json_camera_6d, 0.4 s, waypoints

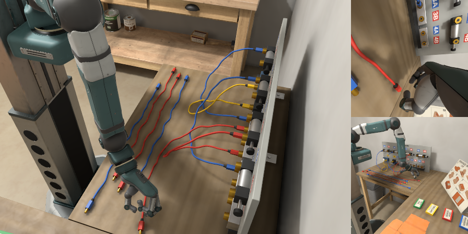R -102 283 887, -19 97 17, 95 23 -23, 12, tips 17 27 107, 18 66 107, 6 43 75. Base. Camera 874, 0 -71 -71
{"arm": {"position": [-0.102, 0.283, 0.887], "rotation": [0.256, -0.113, 0.960, 0.947, 0.229, -0.225], "gripper": 0.012, "thumb": [0.017, 0.027, 0.107], "index": [0.018, 0.066, 0.107], "middle": [0.006, 0.043, 0.075]}, "base": [0.000, 0.000, 0.000]}

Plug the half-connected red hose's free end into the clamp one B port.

{"arm": {"position": [-0.102, 0.318, 0.920], "rotation": [0.256, -0.113, 0.960, 0.947, 0.229, -0.226], "gripper": 0.012, "thumb": [0.017, 0.027, 0.107], "index": [0.018, 0.066, 0.107], "middle": [0.006, 0.043, 0.075]}, "base": [0.000, 0.000, 0.000]}
